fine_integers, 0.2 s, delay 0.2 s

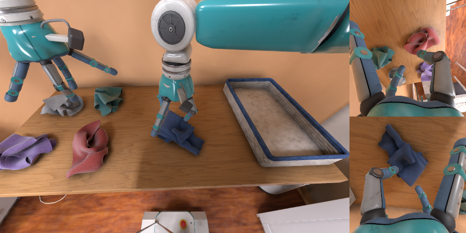R 406 -3 92, 1 0 -100, 56 83 1, 54, tips 0 -34 123, 96 0 108, 0 34 123, -96 0 108. L 395 236 183, -1 -1 -100, -86 -51 1, 36, tips 0 33 123, 98 0 107, 0 -17 123, -99 0 106. Base. Head 0 48. Camera 155 0 355, 67 0 -74, 0 -100 0
40645,-337,9208,9114,29936,43,5417,0,-3390,12329,9628,0,10849,0,3366,12316,-9618,0,10844,39527,23633,18335,27163,-15551,11,3648,0,3316,12315,9825,0,10663,0,-1673,12288,-9890,0,10597,0,0,0,5,8382

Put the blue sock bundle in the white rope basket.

40641,97,7547,9318,29893,32,5423,0,-3400,12327,9620,0,10857,0,3377,12310,-9610,0,10853,39626,24313,18529,27174,-15553,-1,3668,0,3324,12313,9867,0,10649,0,-1656,12329,-9928,0,10559,-11,0,-4,23,8378
